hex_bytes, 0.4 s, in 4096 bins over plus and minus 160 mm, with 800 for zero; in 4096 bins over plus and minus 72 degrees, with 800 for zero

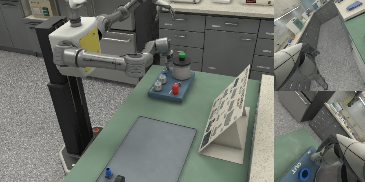R 146 879 1559, 14 99 -3, 23 0 97, 9, tips 16 34 134, 22 69 136, 7 48 68, -11 47 61. L 153 680 1890, -1 100 0, -100 -1 -5, 104, tips 9 10 133, 25 -112 135, 7 -113 135, -11 -113 131. Base. Camera 954, -4 56 83, 100 7 0

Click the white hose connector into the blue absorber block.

7E880678D80080280CE957FC7E6802810806806800800800800800800800800800800800800000800800800800800800800800800800800800800800800
